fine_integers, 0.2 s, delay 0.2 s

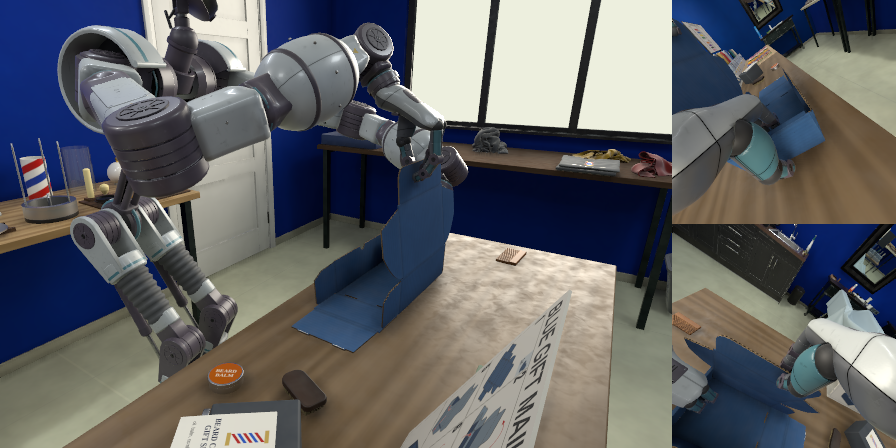R 764 -162 280, -1 1 -100, 95 -30 -1, 0, tips 20 49 153, 27 66 155, 5 67 154. L 754 -4 32, -4 -13 -99, 28 95 -13, 30, tips 22 -33 153, 30 -83 154, 5 -83 154. Base. Camera 853 -1024 461, -27 90 -33, 96 29 1
76367,-16240,27995,-25221,-18478,7,0,1969,4881,15322,2733,6617,15500,523,6700,15390,75350,-445,3171,-4505,-30814,2034,2994,2164,-3291,15292,2975,-8329,15428,549,-8320,15426,0,0,0

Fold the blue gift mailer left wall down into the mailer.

76347,-16233,27984,-25185,-18505,25,0,2226,7454,14249,2853,4753,14722,568,6243,15191,75345,-632,9884,-4786,-31057,112,2972,2162,-3305,15292,2972,-8321,15429,549,-8312,15430,4,-4,-3
